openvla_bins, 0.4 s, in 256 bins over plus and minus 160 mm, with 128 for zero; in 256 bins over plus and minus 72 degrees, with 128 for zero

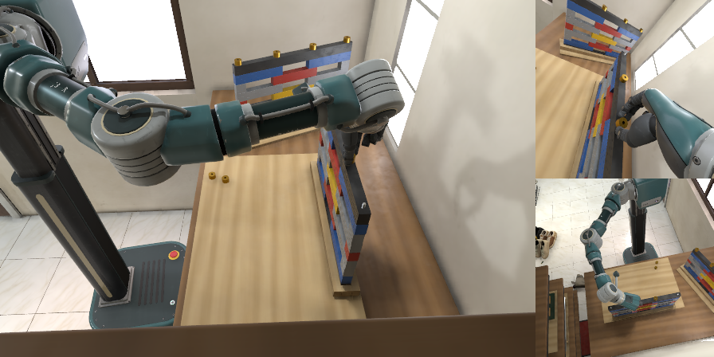R 163 -48 683, 1 73 69, 30 -66 69, 17, tips 15 32 124, 23 63 125, 6 64 125, -10 41 65, -21 39 59. Base. Camera 743, -2 -72 -70

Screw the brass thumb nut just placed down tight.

128 128 128 128 158 157 0 128 135 125 127 124 127 127 124 126 128 128 125 128 128 125 128 128 128
